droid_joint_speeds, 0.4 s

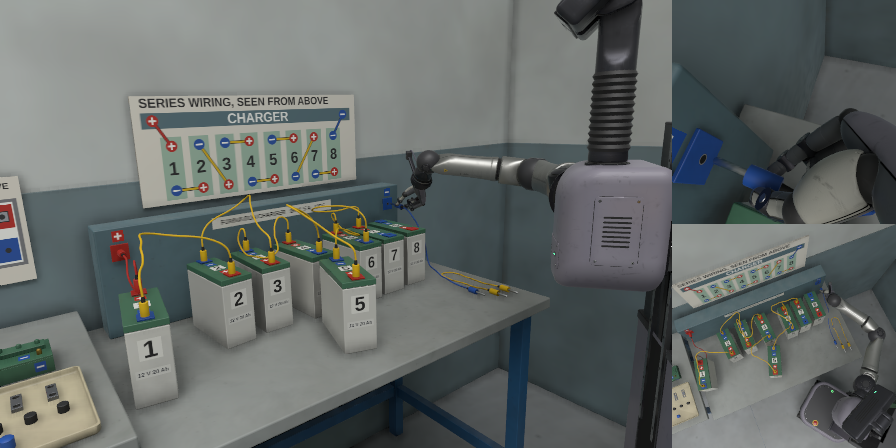R joints 82 84 105 81 60 73 -27, 517 -571 211, 81 -9 -58, -49 -66 -57, 5, tips 14 26 104, 13 49 105, 5 38 53, -8 36 47. Torso joints 701. Base. Camera 244 927 503, 31 -92 -22, -95 -31 -4

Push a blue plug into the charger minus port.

[0.03, -0.05, 0.02, -0.11, 0.08, 0.05, -0.17, 1.00, 0.000, 0.000, 0.000, 0.000, 0.000, 0.000, 0.000, 0.000, 0.000, 0.000, 0.000, 0.000, 0.000, 0.000, 0.000, 0.000]
